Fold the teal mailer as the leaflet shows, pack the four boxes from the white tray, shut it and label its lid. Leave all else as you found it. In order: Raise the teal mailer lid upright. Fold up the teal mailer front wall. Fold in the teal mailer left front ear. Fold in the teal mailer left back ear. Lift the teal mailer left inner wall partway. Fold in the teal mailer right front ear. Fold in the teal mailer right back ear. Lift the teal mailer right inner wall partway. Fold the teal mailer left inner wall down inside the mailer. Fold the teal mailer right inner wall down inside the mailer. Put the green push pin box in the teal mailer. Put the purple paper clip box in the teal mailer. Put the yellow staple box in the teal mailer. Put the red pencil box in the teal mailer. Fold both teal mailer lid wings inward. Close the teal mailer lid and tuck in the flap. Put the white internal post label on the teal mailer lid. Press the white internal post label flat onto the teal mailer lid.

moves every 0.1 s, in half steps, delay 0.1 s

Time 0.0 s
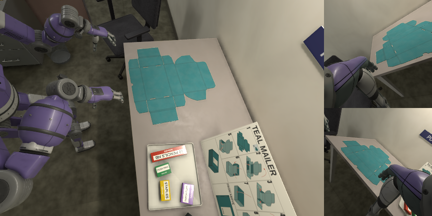C565 R451661332500600500589500546096t515488623i521606624m504606625r487607622e414612246 L431672425500600500411500454096t515512623i521394624m504394625r487393622e349667420

hold
B503501495
B512505481
B523509463
B533512448
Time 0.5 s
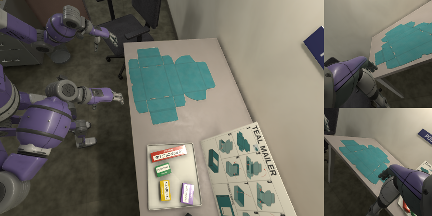C565 R452661329500600500590499543096t515488623i521606624m504606625r487607622e413612245 L436672423501600500410501457096t515512623i521394624m504394625r487393622e352667421

B540514437
B542515433
B539514437
B534512445
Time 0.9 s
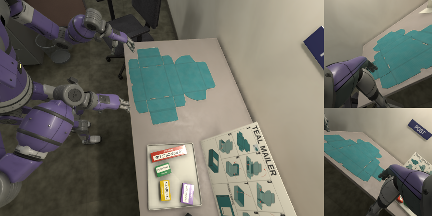C565 R461661321500600500597500524096t515488623i521606624m504606625r487607622e404612246 L464672416500600500403500476096t515512623i521394624m504394625r487393622e382667431

B525509459
B513505479
hold
hold
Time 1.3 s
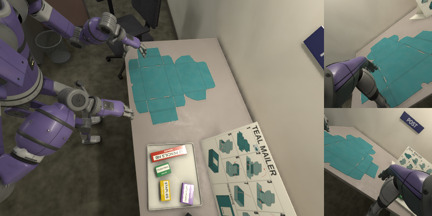C565 R464662316500600500599500516096t515488623i521606624m504606625r487607622e401612246 L475672411500600500401500484096t515512623i521394624m504394625r487393622e394667432

hold
hold
hold
hold
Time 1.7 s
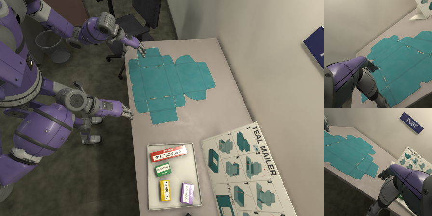C565 R463661316500600500599500517096t515488623i521606624m504606625r487607622e401612246 L473672411500600500401500484096t515512623i521394624m504394625r487393622e393667432

hold
hold
Rt500496499i500505498m500502499r500501500
Rt498488494i500513493m500509495r500506497
Rt501481488i500518488m500515490r500514492
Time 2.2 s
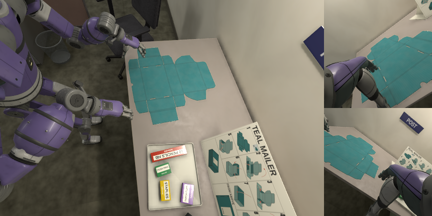C565 R463661316500600500599500516096t515485622i521609623m504608625r487608621e401612246 L473672411500600500401500484096t515512623i521394624m504394625r487393622e394667432

Rt503482487i500517488m500515489r500516489
Rt500488490i500512490m500514489r500516488
Rt500494494i500507493m500510492
Rt498498497r500506494
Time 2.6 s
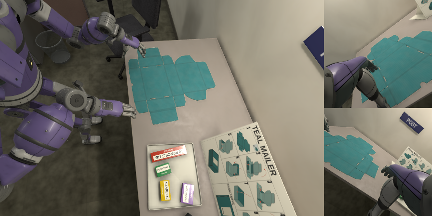C565 R463661316500600500599500516096t516465608i521628610m504627611r487627608e401612246 L473672411500600500401500484096t515512623i521394624m504394625r487393622e394667432

Rt498499499
R509504502t500500499 L507504507t500497501i500503501m500503500r500503500
R538520509496496503500 L532516528501498506500t500492501i500508501m500509500r500509500e521482533
R569538519493490504500 L558530554502494510500t500488501i500511501m500512500r500512500e537470542
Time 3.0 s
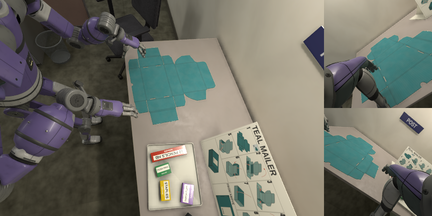C565 R464662316500600500599500517096t515464606i521630607m504630608r487631604e403618248 L474673412500600500401500484096t515510624i521396625m504396625r488395622e395666434

R587546525491488506500 L573538569502492512500t500488500i500512500m500512500r500512500
R587546527491488504500 L573540569500494512500t500497500i500501500m500501500r500506500
R584544524491488504500 L571538567502494512500t500485501i500508501m500505500r500505500
R584546524491488504500 L571538567502494512500t500496500i500504500m500505500
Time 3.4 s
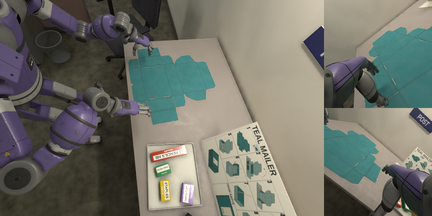C565 R481671321496600493597505525096t515464606i521630607m504630608r487631604e415635261 L489680425490600501403491479077t515499625i521407626m504406625r488408622e405659439

R586544523491488504500 L573538567502494510500i500502499m500505500
R584544524491488504500 L572538565502494510500t500502499i500497499m500501500r500501500
R586546523490488502500 L573538567504494511500t500502500i500500499
R584546522492490502500 L565534560504494509500i500502500
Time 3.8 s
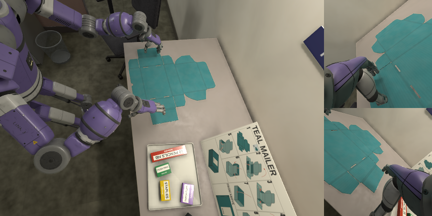C565 R499681326493599486594512533096t515464606i521630607m504630608r487631604e427641275 L503688440481598502405482474068t515493624i521410625m504411625r488411622e418649439

R586546522493490504500 L540522537m500501500
R584544522493488504500
R584544524490488502500
R575540520492490502500 L500498500500500500500
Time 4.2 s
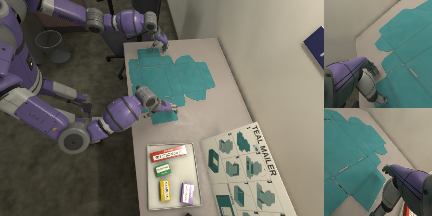C565 R517690331491597480590517540096t515464606i521630607m504630608r487631604e439640292 L510692446478597503406479472068t515495625i521412625m504412625r488411622e423643438

R547526511
R519510502498498498500
L500500498
hold
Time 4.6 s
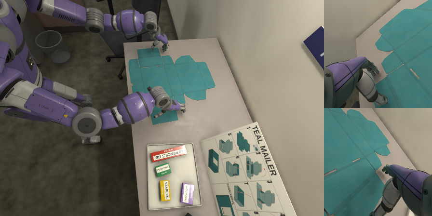C565 R525695333491597476588519543096t515464606i521630607m504630608r487631604e443639299 L510692446477597502406479472068t515495625i521412625m504412625r488411622e423643438

R498504498 L500502498
R494512499 L493512495
R488522500 L488522492
R490526500 L489526494
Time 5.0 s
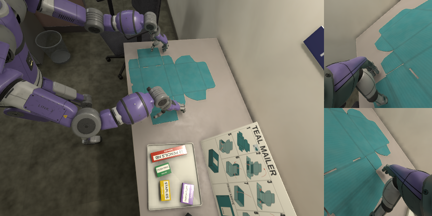C565 R524696333491597476588519543096t515464606i521630607m504630608r487631604e442640299 L509694445478597502406479472068t515495625i521412625m504412625r488411622e422645438

R489524498 L491522496
R471514498 L476516491
R446506496500502500500 L454510485
R431504493e462518444 L442510483500502502500
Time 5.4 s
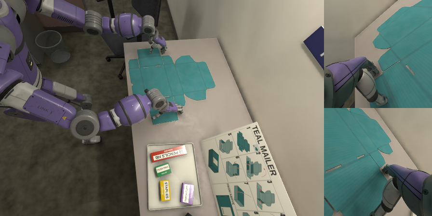C565 R520700333492597476589518542096t515464606i521631606m503632607r487631604e437643294 L506696444479598503406481472069t515495625i521410625m504412625r488411622e417650438

R429504492500502502500i501498501e463512446 L438510484501504504500
R431504491501504504500m501498501 L438510486
R429502490i501498501 L438510488499502504500i501503501
R430502487499502504500 L439510490499504504500
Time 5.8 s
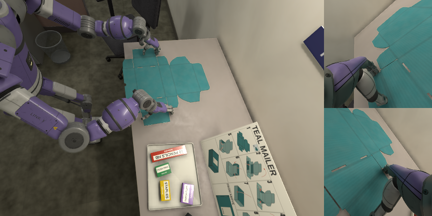C565 R505700331492597477590517540096t515464606i521631606m504631607r487631604e429646284 L494696441480598504405482474069t515495625i521410625m504412625r488411622e406658441

R430504486498502502500i501498501m501498502 L437510490499504506500i501505501
R430504487498504502500 L437510490
R433504489 L441510491499502506500i500506501
R449502490499502504500i500498502m500497502 L454510493i500506500
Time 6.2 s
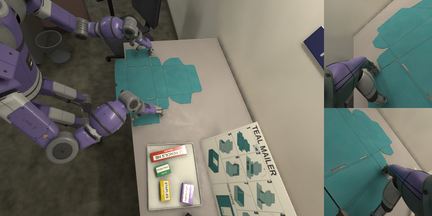C565 R493700329492597477590517539096t515464606i521630606m504631608r487631604e423647277 L484696439481598504405482475069t515495625i522410626m504412625r488411622e398662443

R469496496 L471504496497500507500
R486472511498496502500 L488484500487488509500i500506500
R493452528500488498500i500499501 L503464505477478509500
R490462553501478494500i500501499m500501499 L516460509473472506500i500499500
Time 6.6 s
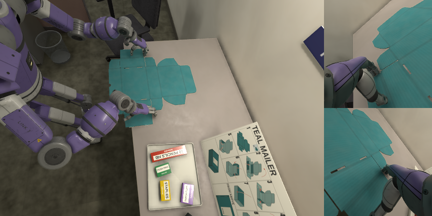C565 R486696330492597477590517540096t515464606i521628608m504629609r487631604e420646273 L477694438478597497407478472066t515495625i521416626m504412625r488411622e395663443

R478492572500470490500i500502499 L518476509475472505500i500496500
R474504583500466488500e509516525 L520488508475470505500
R474506583500466488500e509514527 L522492508474472503500
R474504585502464487500 L522496508474472503500
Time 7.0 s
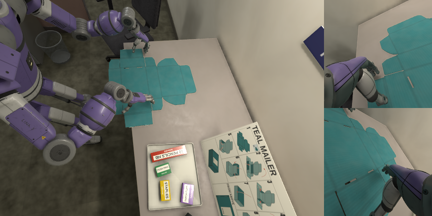C565 R482693345504597476580511559096t515464606i521630607m504630608r487631604e422648278 L481689439478594474415468459068t515495625i521413626m504412625r488411622e401661441

R472504583502464487500 L522496510474470503500
R472506583502464487500 L522498508474470503500
R474506583502466487500 L522496508474472503500
R475508580502466487500 L520496506474472503500
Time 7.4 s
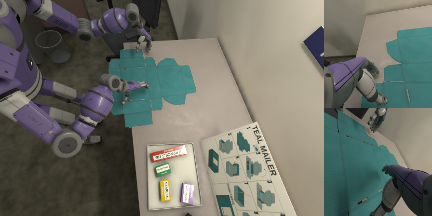C565 R477694360518596479565505576096t515464606i521630607m504630608r487631604e423651284 L486688439483587454424458450068t515495625i521412626m504412625r488411622e405659439

R476514572502468489500 L520496506474472503500e510490510
R483530548500478492500 L520498508474470503500e508488519
R494542522 L520498510476472503500e508490511
R497544507500498500500 L522496506474470503500
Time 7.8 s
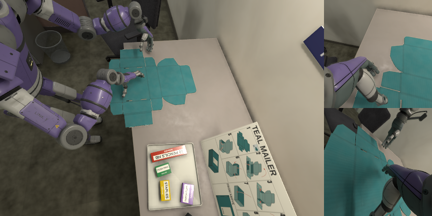C565 R473699375529594484547500588096t515464606i521630607m504630608r487631604e423656291 L491687440493575434438445444068t515495625i521412626m504412625r488411622e408656441

R500534500 L519498504474470503500
R500518498 L519498504474472503500e505492507
Rt500500501 L520500506474472503500e502492512
Ri502498501 L520498510474470503500
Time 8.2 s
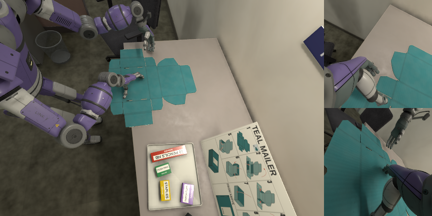C565 R473703376530594486547499588096t514463605i519631606m504630608r487631604e422657292 L496686441507561421451433444068t515495625i521412626m504412625r488411622e410655441

Rt502501502 L522498506474470503500
Ri503498502 L521498504474472503500
Ri503497502 L519498502474472503500e499498506
L519498504474470503500e498500509
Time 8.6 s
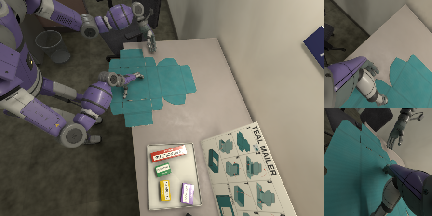C565 R473703376530594485547499588096t514463606i520631606m504630608r487631604e422657292 L500685442523545414464421450068t515495625i521412626m504412625r488411622e411654441

Rt503501501i504496503 L519500504476472503500
L521498502474472503500
L519498502476474503500e498500502
L511500504486484503500e494500509
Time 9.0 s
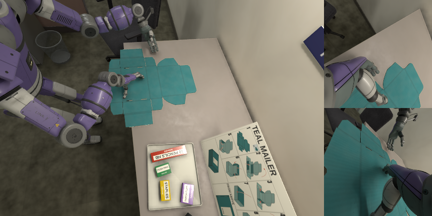C565 R473703376530594485547499588096t515463606i520631606m504630608r487631604e422657292 L505683442540529413476412460068t515495625i521412626m504412625r488411622e411654441

Ri504495504 L503502504
hold
Rt503502502
R497512496500500498500 L504500499498498500500
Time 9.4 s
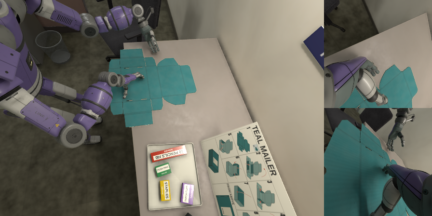C565 R473703376530594485547499588096t515463606i521631606m504630608r487631604e422657292 L506683443544526414479410462068t515495625i521412626m504412625r488411622e411654442

R491510496500498490500i504495504 L510498500488488500500
R489508494502498481500i503495504 L516498501478476502500e495504497
R489506494505498473500 L518498500474472503500e492506500
R493506493507500466500 L519498502474472503500e493506497
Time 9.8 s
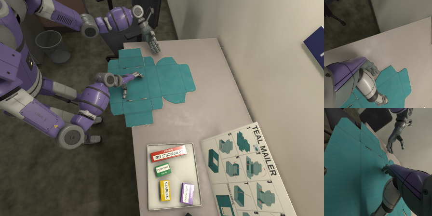C565 R472702376541590487546492589096t513463605i523629608m504630608r487631604e418659290 L509683443555516418484406471068t515495625i521412626m504412625r488411622e410654441

R495506495507500464500t506502503 L519498502474470503500e494506499
R497506495508500468500i500497502 L518498500476474505500e493506497
R499508496506500478500t507502503 L512500500486484503500e497504496
Ri499497502
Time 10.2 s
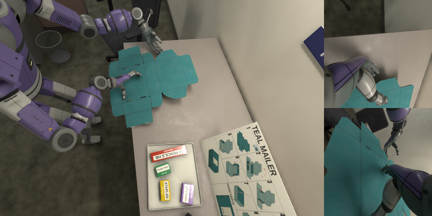C565 R472701376559580490543480588096t512464606i522629608m504630608r487631604e410662288 L513682443568505427491402484068t515495625i521412626m504412625r488411622e410655440

Rt508502502i500497502 L502500502
L500502502500500500500
Rt509502502i500497502 L503500493500502500500
Ri500497501 L512500469500508500500e507494503
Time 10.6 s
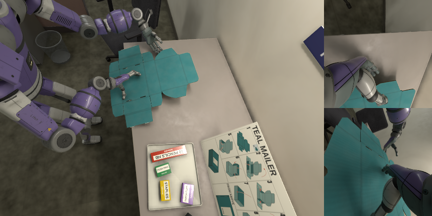C565 R472701376559580490542480588096t513463606i522629608m504630608r487631604e410662288 L513682443569505427490402484068t515495625i521412626m504412625r488411622e410655440

Rt510503502 L523502442500512500500e516488499
Ri500497501 L527504433500514500500
L527500431500516500500
Rt510503503 L523496432502518498500
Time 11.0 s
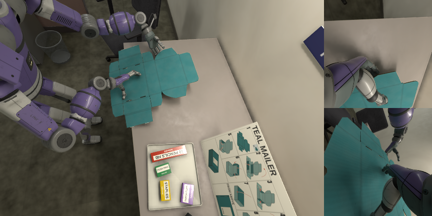C565 R472701376560580490542480589096t514463605i521629607m504630608r487631604e410662288 L518682430561505421489402486068t515495625i521412626m504412625r488411622e414652438

R501512496502502502500i500498502 L516488440505518493500
R503512495501502514500 L498474462511518484500
R503514495499502525500t510503502 L482458481517518474500e467524517
R505516497498502531500i500497503 L468454492518518470500e451528538
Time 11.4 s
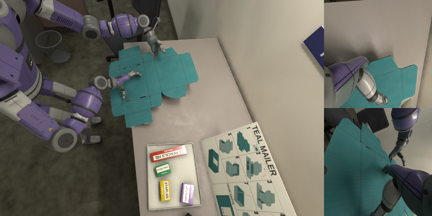C565 R472701376554583489543483589096t515463606i521630606m504630608r487631604e411661288 L518678421552505415479404482068t515495625i521412626m504412625r488411622e416652435

R504518497496502533500 L462456491516518468500e448526537
R504520497495502534500 L460460492516518468500
R504520497492504532500t506501500i502495504 L457462490516518466500i499500500
Rt505500500i503494504 L453466491514518467500
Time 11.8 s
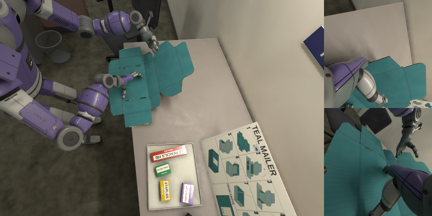C565 R472702376534593488545495589096t519465607i519632605m503631607r487631604e421657290 L508668418541505409452416474068t515495625i521412626m504412625r488409622e403659442

Rt503500499 L452468493514518467500r500503500
R497516495495502505500i504493505 L448474494514518467500
Rt501499499m501500501 L448480494512518467500r500504500
Rt501499499m501499501 L444486495509518465500i501501500
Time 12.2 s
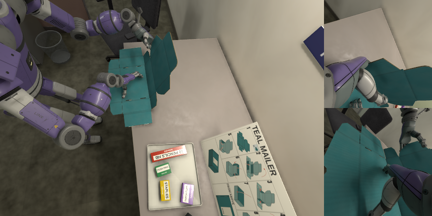C565 R472702376531594488545496589096t519464606i520632606m504631607r487631604e421657290 L497663417530505405430433474068t515495625i520412625m504412625r487409622e393664444

Rt500499499i504492506 L442488493509518465500r500505500
Rt500499499 L442492493509518465500
R499516494t500499499m501499502 L440498494507518466500r501506500
Rt500499499i504492506 L440506494505516466500
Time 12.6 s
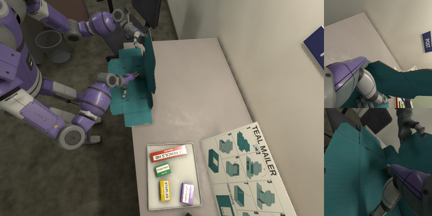C565 R472702376531594488545496589096t517464605i521631606m505630608r487631604e421657290 L484661415519505402413455480068t515495625i521412625m504412625r487409622e382667444

Rt500499499i503491506m500500501 L437512492505516464500r501506500
Rt500499499m499500499 L437518492505514462500r501506500
Ri501492505 L438522494505514462500r501506500
Ri500492505 L440528494505514462500
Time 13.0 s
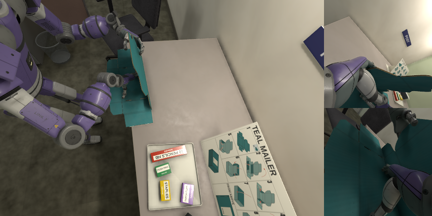C565 R472703376531594487545497589096t515463605i523630607m504630609r487631604e421657291 L471664414511505401403481488068t515495625i521412625m504412625r488411622e370671440

L448528494504512467500
Ri499492505 L469520496502508479500
hold
L498502500
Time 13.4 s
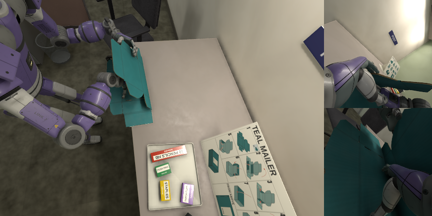C565 R471703377530594487545497589096t515463605i522630607m504630608r488630605e421657291 L463668413506505400400498494068t515495625i521412625m504412625r488412622e366672437

hold
Ri499492505 L509500504502500500500
Rr499502499 L542498518515498493500r500504499
L578496531528496486500
Rr500501500 L593492538533496483500r500501500
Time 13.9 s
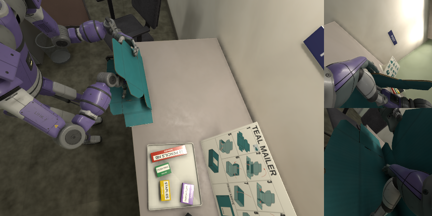C565 R471703376531594487545498589096t515463605i522630607m504630608r487631604e421657291 L469668416507511401400502493068t515495625i521412625m504412625r488415621e373670440

Ri499492504r500499500 L588494543533496483500r499500500
L567500560535494483500r499499500
L541504573535494483500r500497500
L514508579533494483500i499500500
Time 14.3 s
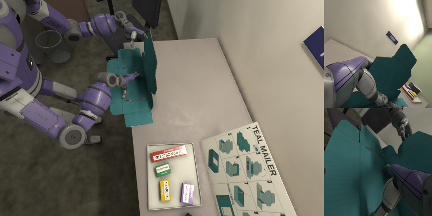C565 R471703376530594487545498589096t515463605i521629607m504630608r487631604e421657291 L485668426512534407402516493068t515495625i521412625m504412625r487414621e387665447

Ri500493505 L495508568533494483500
L469504537535494483500
R501506494 L447500502535494483500r500499500
R501488494t502500500i501493505 L434498478533496483500
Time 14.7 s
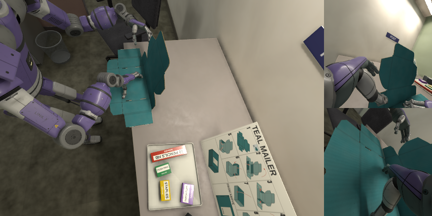C565 R472703376530594487545498589096t514463605i520629607m504630608r487631604e421657290 L482670438522554418405530495068t515495625i520412625m504412625r488412621e379665451

R503472495498500502500e517484495 L432500467531496482500i501500500
R512476498498486500500t500500501 L432506455531496482500
R518490498498472500500t499501501i500505497 L432514444531496482500e412518457
R522498498500464500500i500507496 L432520434531496484500e411516444
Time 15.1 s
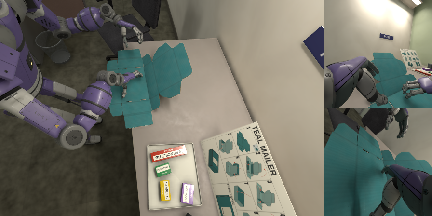C565 R473699376531594488539499592096t516463605i521623612m504630608r487631604e426652288 L468671431533568434410543500068t515495625i521412625m504412625r488411621e359669446

R522500500502464500500 L432526428533496483500
R524500499502464500500i500502498 L432528424533498483500
R522500500500462500500 L432528424533498481500
R524500497500462500500 L432528426533496481500e403478442
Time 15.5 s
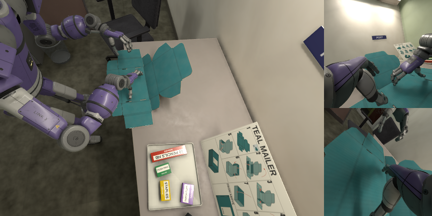C565 R478699376533594497513499599096t515464606i521629607m504630608r487631604e432645286 L454676417543577453416553509068t515495625i521412625m504412625r488411621e340669432

R522502498502466500500 L432530426533496483500e402466457
R516514499502474500500 L432532426531496484500e409458471
R510524500500484500500 L435540429529498484500e417454472
R502530502500492500500 L451562451520498488500e446464497
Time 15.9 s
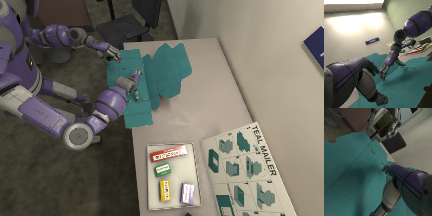C565 R482701376533594505491498600096t515464606i521629607m504630608r487631604e436641287 L440683402555579474423560520068t515495625i521412625m504412625r488411621e320661424

R500526502 L468576472511500494500
R500522500 L484556489506500499500
Rt501501502 L496522499
R500516498t502501502
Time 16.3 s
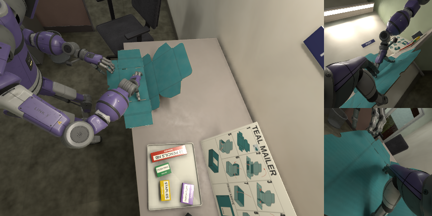C565 R482703376534594506489498599096t513463605i520630606m504630608r487631604e436641287 L434694397559579481425562525068t515495625i521412625m504412625r488411621e317658427

Ri502499502
Rt503501502
Ri503498502
Rt504502502i503498502 L504498501
L506498501
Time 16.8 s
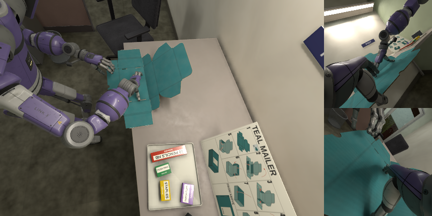C565 R482703376534594505489498599096t514463605i520631606m504630608r487631604e436641288 L434694397559579481425562525068t515495625i521412625m504412625r488411621e317658427

Ri503497503
Rt504502503
Ri503497502
hold
Rt504503503i503497502 L501514496
